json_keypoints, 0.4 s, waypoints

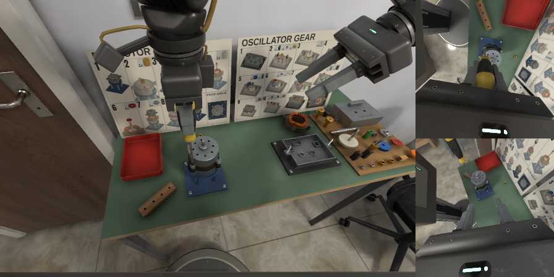R 426 -196 316, 0 71 -71, 100 -1 0, 46. L 359 37 281, -1 0 -100, 99 14 -1, 29. Base. Head 0 50. Camera 128 0 508, 64 0 -77, 0 -100 0
{"right": {"points": [425.5, -280.7, 400.8, 393.0, -195.6, 316.1, 458.8, -196.0, 316.0]}, "left": {"points": [360.0, 36.8, 401.4, 383.5, 40.6, 281.2, 335.0, 33.9, 281.5]}, "base": [0.0, 0.0, 0.000], "head": [-0.001, 0.873]}

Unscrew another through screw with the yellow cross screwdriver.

{"right": {"points": [424.7, -280.7, 401.1, 392.3, -195.6, 316.3, 458.1, -196.0, 316.3]}, "left": {"points": [358.6, 37.5, 403.9, 366.0, 29.6, 284.0, 353.0, 45.4, 283.9]}}
